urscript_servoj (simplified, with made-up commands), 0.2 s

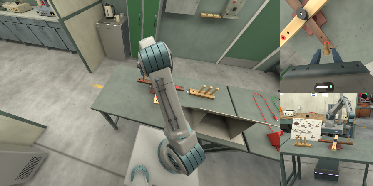R joints -46 43 -27 79 21 62 138, 580 294 176, 0 0 -100, -84 54 0, 38. Torso joints 586. Base. Camera -7 170 727, 55 15 -82, 27 -96 0
servoj([-0.8089, 0.7529, -0.4786, 1.3872, 0.3586, 1.0873, 2.4122])
rq_move(168)
set_torso([0.586])
set_base([0.000, 0.000, 0.0000])

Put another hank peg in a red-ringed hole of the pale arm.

servoj([-0.8040, 0.7144, -0.4896, 1.3746, 0.3417, 1.1354, 2.4060])
set_base([0.000, 0.000, 0.0001])
